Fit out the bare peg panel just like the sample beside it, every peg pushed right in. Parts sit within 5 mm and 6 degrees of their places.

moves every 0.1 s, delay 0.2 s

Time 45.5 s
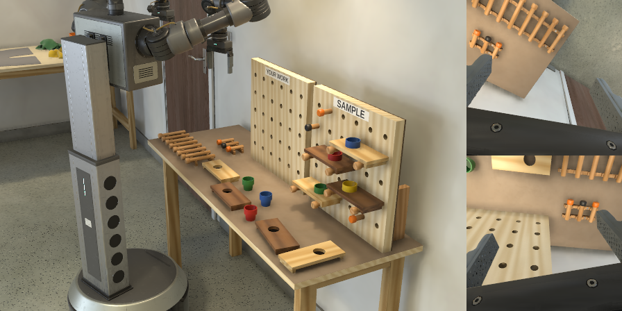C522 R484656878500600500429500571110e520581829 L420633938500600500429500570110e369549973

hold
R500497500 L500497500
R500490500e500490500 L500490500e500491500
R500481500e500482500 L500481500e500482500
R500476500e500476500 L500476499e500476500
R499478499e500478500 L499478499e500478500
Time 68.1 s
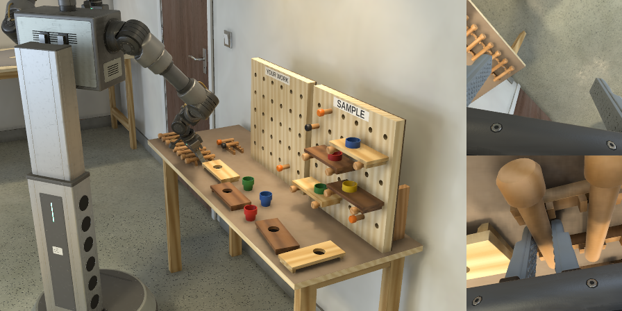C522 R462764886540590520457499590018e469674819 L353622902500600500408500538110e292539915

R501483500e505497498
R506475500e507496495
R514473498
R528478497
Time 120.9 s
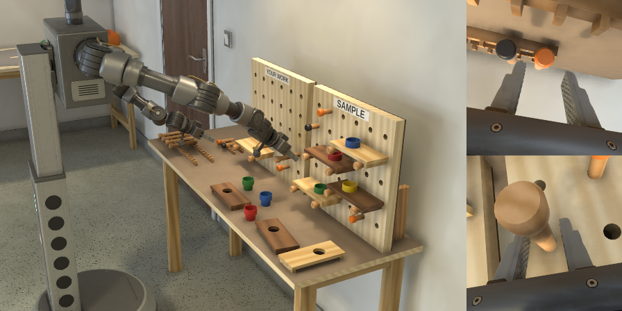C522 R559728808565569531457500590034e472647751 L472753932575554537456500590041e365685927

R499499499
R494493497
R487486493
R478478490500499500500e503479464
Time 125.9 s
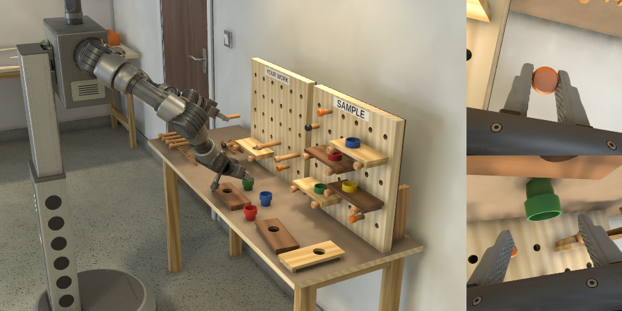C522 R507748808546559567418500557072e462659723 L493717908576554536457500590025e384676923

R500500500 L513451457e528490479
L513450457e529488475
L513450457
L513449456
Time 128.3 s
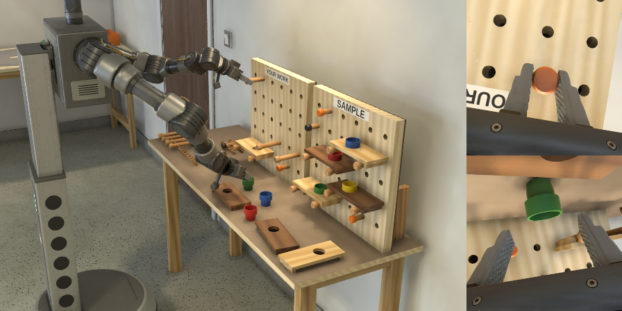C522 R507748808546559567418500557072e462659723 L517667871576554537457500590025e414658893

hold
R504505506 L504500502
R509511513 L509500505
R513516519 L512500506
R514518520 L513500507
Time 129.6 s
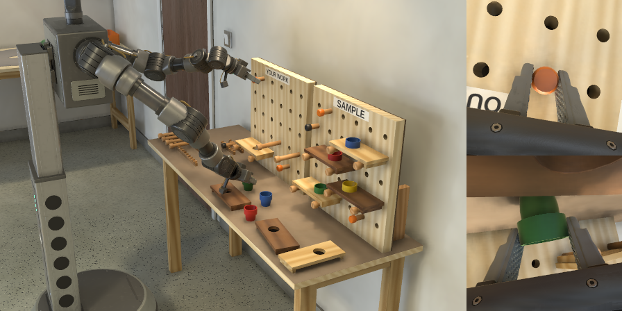C522 R514758818546558567417500556047e460668738 L524667874575555536457500590025e416654890

R500500500499500500494
hold
hold
hold
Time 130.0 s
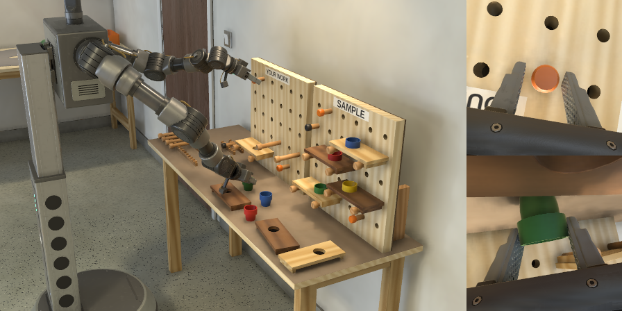C522 R515758818546559567417500556047e460668738 L524667874575555536457500590041e416654890

hold
R500498500
R499491501
R498480502e509484491 L499499499
R493470508501502500500e511479488 L493494496
R487464515501506500500e511478490 L485490494
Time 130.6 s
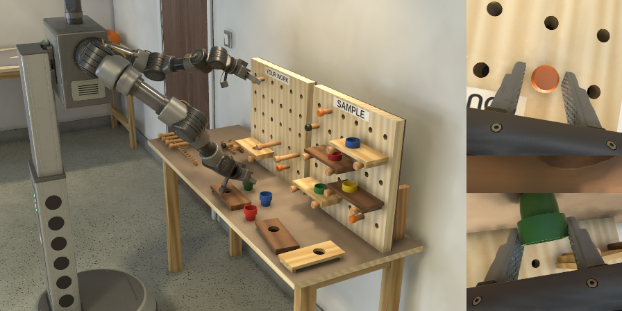C522 R514756818546559567418501557047e462665737 L524667874575555536457500590041e416655890

R478463529501510500500 L477491494
R475464541501514500500 L472497498499500501500
R480467553501516500500 L472511506498500503500
R491469558500517499500e503505546 L477526516498500504500
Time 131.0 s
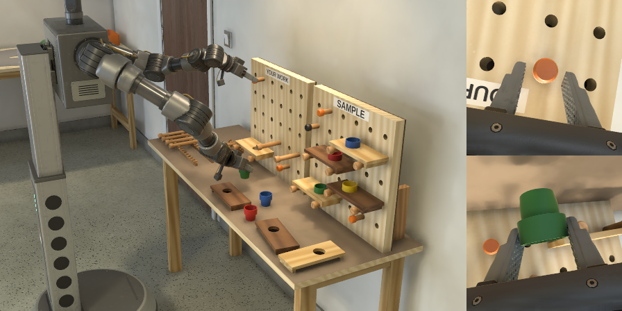C522 R509742826552558562423500564047e465660736 L518664872575555536457500590041e413658893

R502472559500517499500e502505556 L480543525498500506500
R510475556500517499500e498505559 L481552531497500507500
R522482549500516499500e493506556 L479556533496499507500
R533488540500514499500e490505555 L479555533496500506500
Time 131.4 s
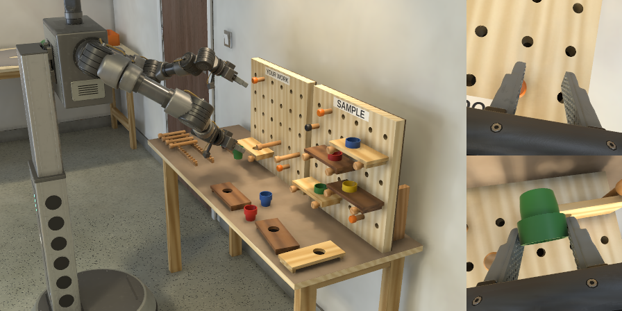C522 R506730848566557549440500580047e466662756 L509675879572560535457500590041e405669899

R537497530501510499500e490503550 L478557533497500507500
R536505523501507500500 L478557533497500507500
R530509515 L479557533497500507500e473521510
R522509509500501500500 L479557533497500507500
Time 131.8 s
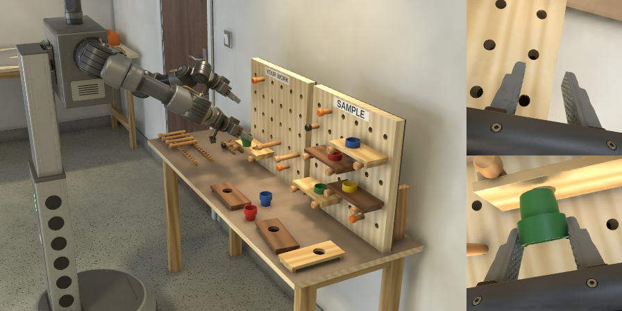C522 R518727864574556537455500589047e462663776 L501698892566568531457500590041e393681903

R511506504 L479556533497500507500
L478556531497500507500
L478555532497500506500
L479555532496500506500
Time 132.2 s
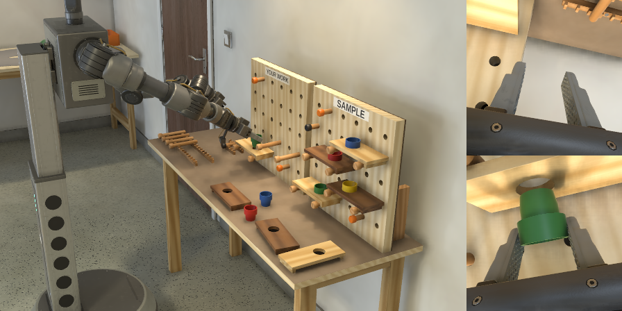C522 R526729868574556536457500590047e459664783 L493721905559576528457500590041e383687906

L481550530497500506500
L483543526497500506500
L487531518498500504500
L491521512499499503500
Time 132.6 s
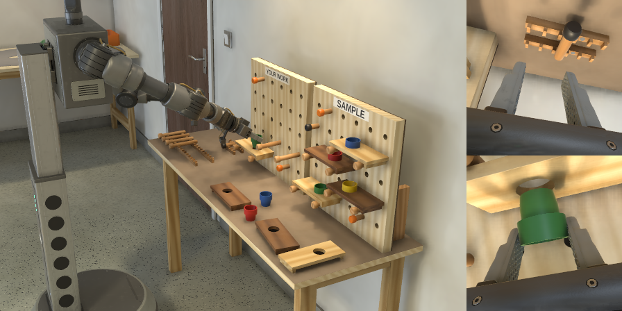C522 R526730867574556536456500590047e459664783 L485742918552582525457500590041e379690908

L496510506
L499503502
hold
hold
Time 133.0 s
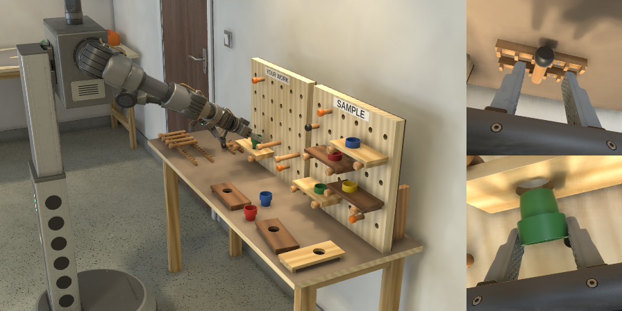C522 R526730867574556536456500590047e459664783 L482749922549584524456500590041e378690908

R501500500
R501501501500500498500
R501503501
R500505501
R500506500501500500500
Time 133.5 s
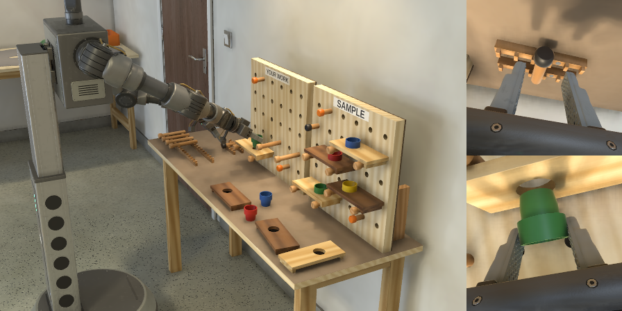C522 R526730868575555536456501590047e459664784 L482749922549584524456500590041e378690908

R500506500
R500505500
hold
R500501500
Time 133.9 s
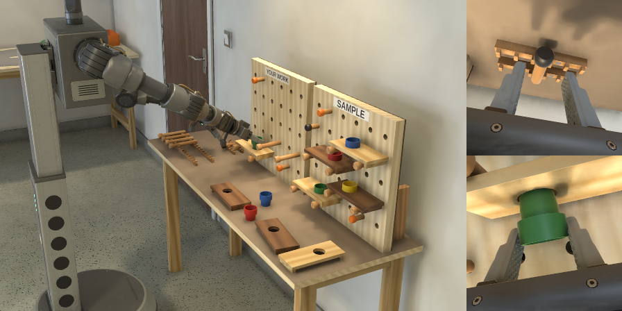C522 R526732868575555537456500590047e457665785 L482749922549584524456500590041e378690908

hold
hold
R500505500 L504508502
R500510500 L508516504
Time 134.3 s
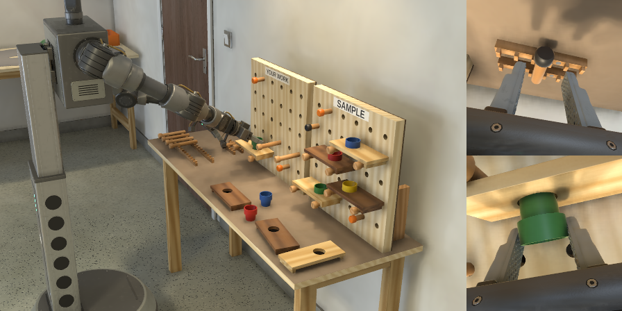C522 R526733868575555537456500590047e457666785 L482749922549584524456500590041e378690908

R500514500 L512523506
R500513500 L514524507
L513522506
R500502500 L510517505500500500460
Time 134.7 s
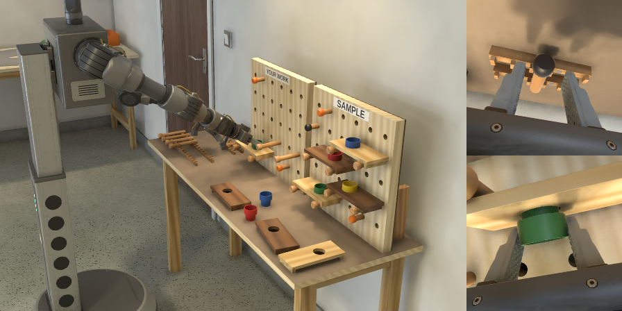C522 R526737868575555537456500590047e454668788 L486757924549584524456500590041e386686905

R500501499 L506510503
R500501499500500500519 L503504501
hold
R499501500
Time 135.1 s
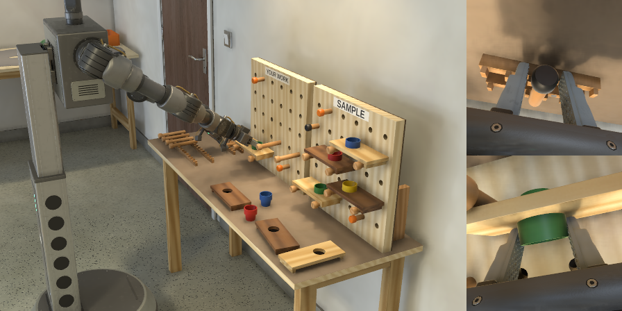C522 R526738868575555537456500590047e454668788 L489762926549584524456500590026e394681902

hold
hold
hold
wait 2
R499499499 L500499499
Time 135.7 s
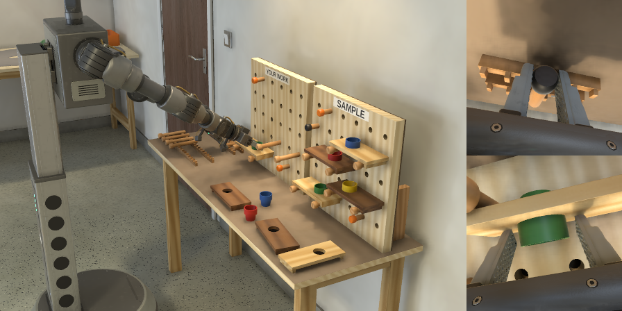C522 R526738868575555537456500590066e454668788 L489762926549584524456500590025e394681902

R494495497 L500491499
R487489493 L500480498
R479484489e517493469 L501467495
R473482485500500500510 L502458488
R473490478499500501500 L504449478e489505507
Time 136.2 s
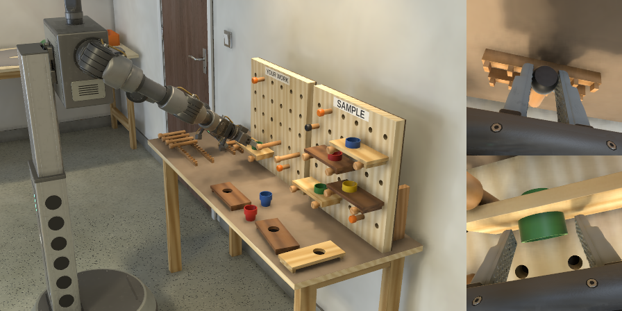C522 R523736866575555536456500590066e458667781 L489757925549584524456500590025e389683905

R475502471498500503500 L505445468e495504501
R474512462497501505500 L507442462e502501493
R471515456497501506500 L508442460
R469516452497501507500 L508441460
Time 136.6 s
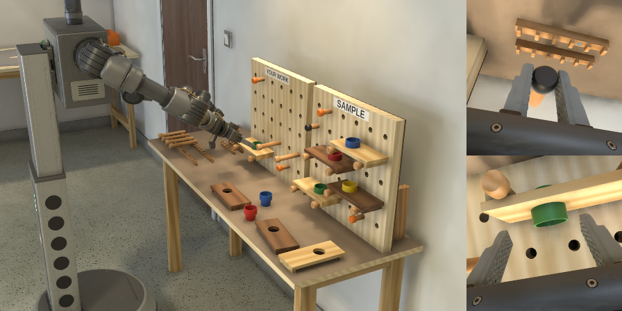C522 R512733857574557535456500590076e461667766 L490737916549584524456500590025e387685905

R468517451497500507500e499504455 L507441460
R468517451497500507500e498502457 L507441459
R468517452497501506500e496502459 L508442460
R467518451497501507500e494502460 L509445462
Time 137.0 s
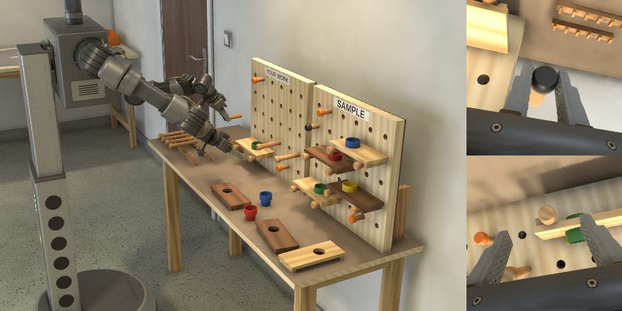C522 R500739838569565532457500590076e461669749 L493714900549584524456500590025e392684897

R468517452497501507500e493501462 L509450467
R470516454497501506500e493499464 L515460478
R472515458497501506500e493499469 L521472490
R478511468 L523486501
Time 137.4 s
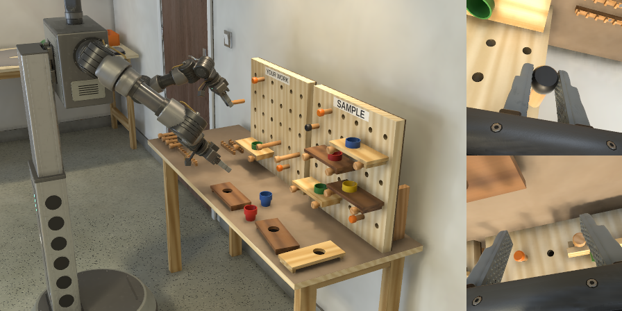C522 R487746819563572529458500591076e459669733 L496693886549584524456500590025e402677888

R485508479498500503500 L521494506
R492505489499500502500 L513499506
hold
hold
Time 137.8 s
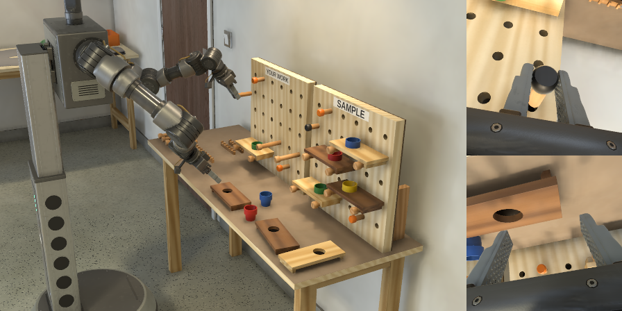C522 R479750807559576526459500591076e457669726 L505687886548584524456500590025e408669888

hold
hold
L500500501
L501499501499500500500
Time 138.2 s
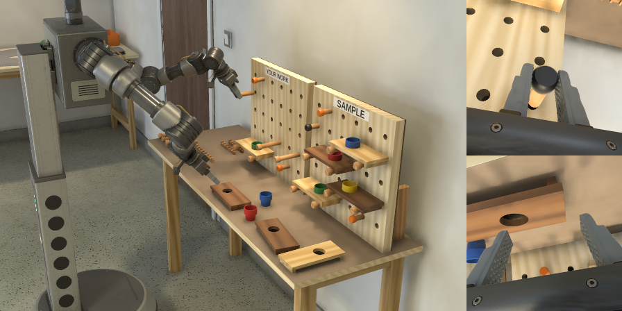C522 R479750806559577526459500591076e457669726 L505687886549584524456500590025e408669888

L502498500
L504498501
L505499502
L506500503
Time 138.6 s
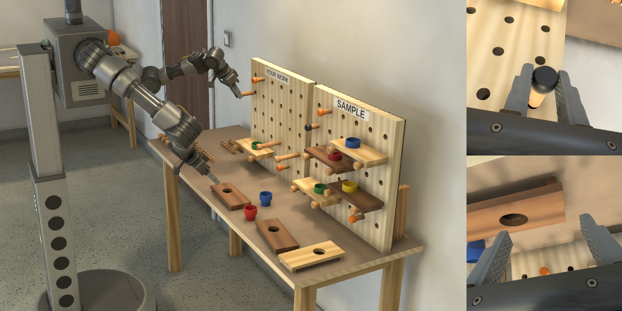C522 R479750807559577526459500591076e457669726 L506687886549584523456500590025e409668888

L505500503
L504499502500501500500
hold
L500500500500500500500
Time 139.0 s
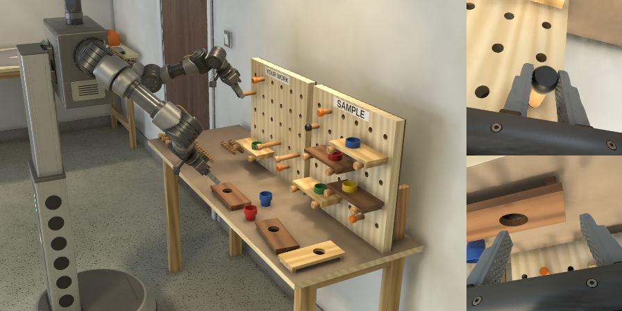C522 R479750807559577526459500591076e457669726 L508687887549584523457500590025e410666888

hold
hold
R503505502 L504500502
R508511505 L508500504
R513517507 L512499506
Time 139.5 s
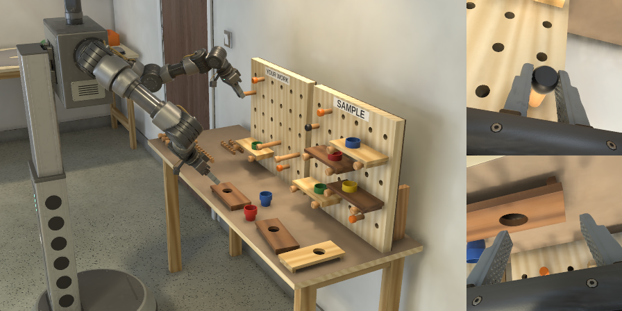C522 R479751807559577526459500591076e457669726 L508687887549584523457500590025e410666888

R516520508 L512499506
R515520508 L511500506
R513519507 L510499505
R511515505
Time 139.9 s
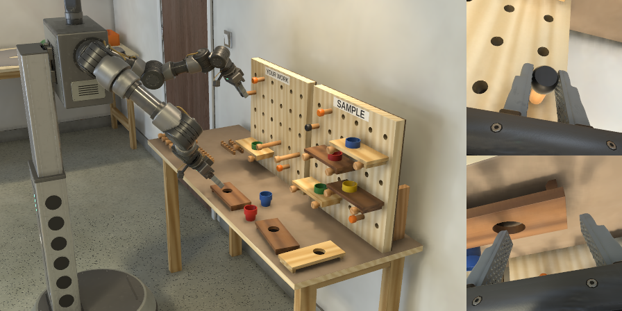C522 R484757809559577526459500591076e456672731 L513687889549584523457500590025e413661889

R509512504500499500460e501502511 L502499501
R506507503500499500460
R503503502500500500460 L500500500500500500516
R500501500500500500460
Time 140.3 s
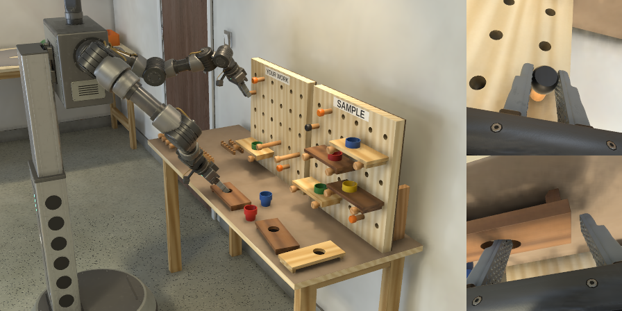C522 R488763812558577527458500591073e456674735 L515687890549584523457500590025e414659889

R499500500500500500460 L499499500
R499500500500500500490
R500500500500500500490
R500500500500500500490 L500500500
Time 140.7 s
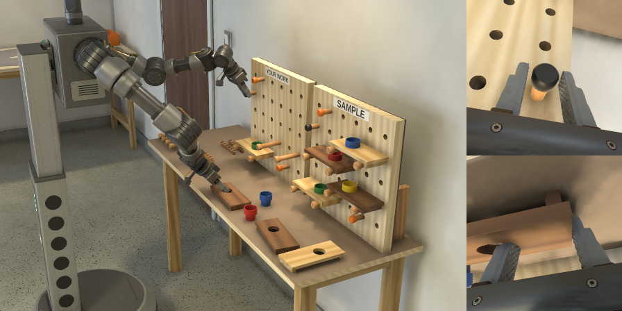C522 R489764812558577527458500591054e456674736 L515687890549584523457500590041e414659889

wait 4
R500499500 L499499499
R500490500 L495492498
R500479500 L491485496
R502465502 L486477494
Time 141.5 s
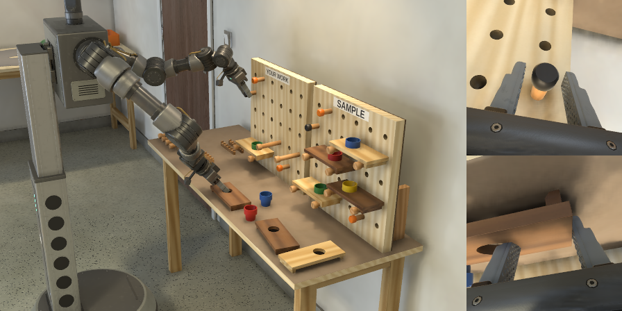C522 R489763812558577527458500591054e456674735 L514686890548584523457500590041e414660888

R504455505e509483489 L482476494500500500531
R510448508500500499500e511481492 L478486501500498501500
R515444512e511483497 L474500509499497502500
R522445516e511486504 L466516519499495503500
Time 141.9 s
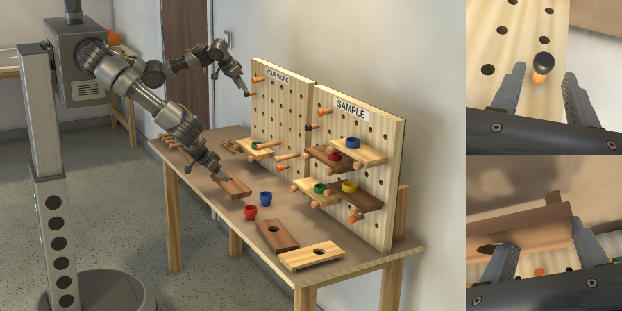C522 R490746813559576527458500591054e459667730 L508678888549584523456501590054e412663887

R527446519500499499500e512486512 L459525525498494504500
R531448520e514484518 L452531530498493504500
R531450519e515482522 L448532531498493504500
R532451519e517479523 L446533531498493504500
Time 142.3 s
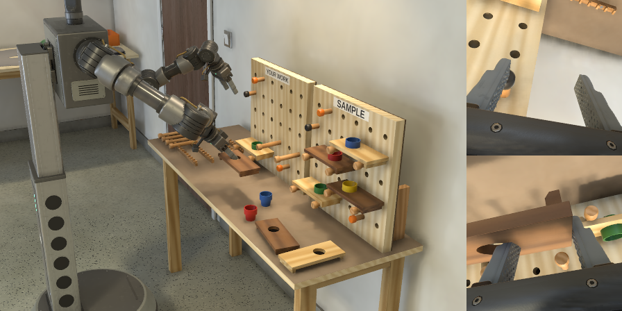C522 R500725820559576528457500590054e464662734 L493686897543587524450501586072e402676889

R532455519500500499500e515478525 L446533531497492505500
R535468520e513481522 L447534532497492505500
R536487520 L448533531498493504500
R539507521500499499500 L447534531498493504500
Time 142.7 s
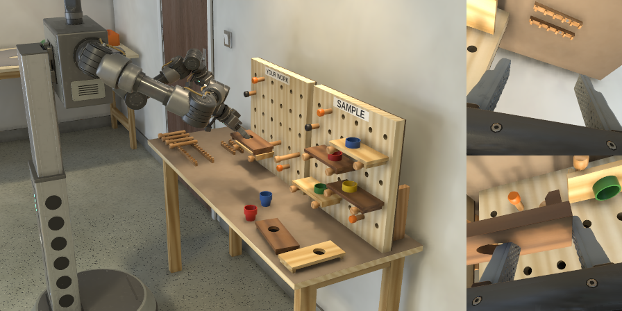C522 R514708827560575528457500590054e469653743 L472699910536590525441501581072e387690891

R540520521 L447533531497492504500
R539524519 L447533531497492504500e463520496
R535521517 L448533531497492504500
R529515513 L447533531497492504500
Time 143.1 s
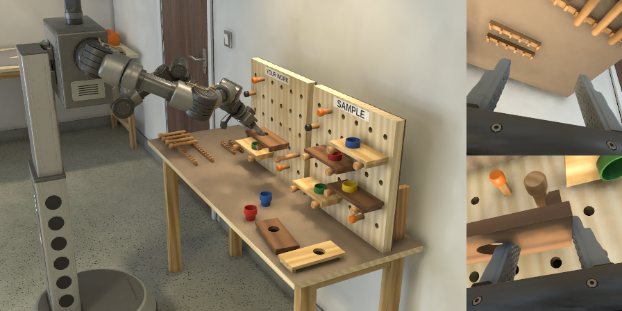C522 R529714836559575529456500590054e470653753 L451712922528593525433501574072e371700890

R521510510 L447532531497492504500
R512504505 L447532530497493504500
L448531529497493503500
R501500499 L453528527497493503500
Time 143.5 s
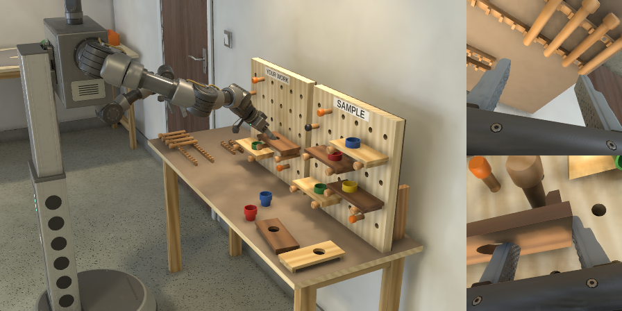C522 R538718840560575529456500590054e470653763 L430726935521595523426500567072e357705888

L459525523498494502500
L470519517498495502500
L479513512
L490506507
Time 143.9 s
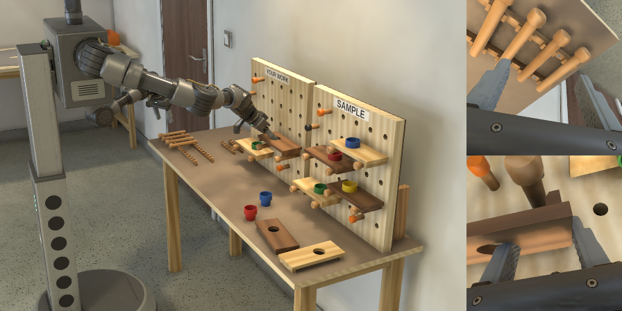C522 R539719840560575529456500590054e470653763 L413736944517596521421501561072e349708886

L496502502
hold
hold
hold
